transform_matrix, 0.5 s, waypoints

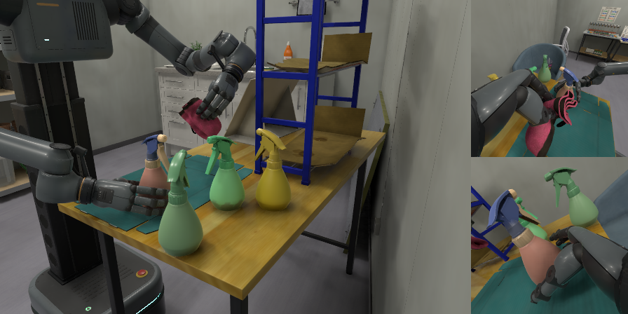R 504 -56 47, 5 94 -35, 100 -5 1, 96, tips 17 -18 119, 30 111 121, 6 112 121, -18 110 119. L 506 142 220, -44 -47 -77, -74 67 1, 6, tips 11 -27 123, 23 -47 124, 6 -51 126, -12 -46 119. Base. Camera 1148 -534 413, -58 75 -34, 79 61 -1
right matrix: 0.012 0.998 0.054 0.504 0.346 -0.055 0.937 -0.056 0.938 0.008 -0.346 0.047; gripper: 0.096; thumb: 0.017 -0.018 0.119; index: 0.030 0.111 0.121; middle: 0.006 0.112 0.121; ring: -0.018 0.110 0.119
left matrix: -0.511 -0.738 -0.440 0.506 -0.569 0.674 -0.470 0.142 0.644 0.010 -0.765 0.220; gripper: 0.006; thumb: 0.011 -0.027 0.123; index: 0.023 -0.047 0.124; middle: 0.006 -0.051 0.126; ring: -0.012 -0.046 0.119
base: 0.000 0.000 0.000

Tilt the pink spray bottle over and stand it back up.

right matrix: 0.014 0.998 0.053 0.501 0.344 -0.055 0.937 -0.105 0.939 0.006 -0.344 0.081; thumb: 0.016 -0.019 0.119; middle: 0.006 0.112 0.122; ring: -0.018 0.112 0.118
left matrix: -0.510 -0.738 -0.441 0.506 -0.571 0.674 -0.469 0.142 0.643 0.012 -0.765 0.220; gripper: 0.000; thumb: 0.021 -0.063 0.108; index: 0.022 -0.027 0.113; middle: 0.006 -0.037 0.118; ring: -0.012 -0.044 0.119
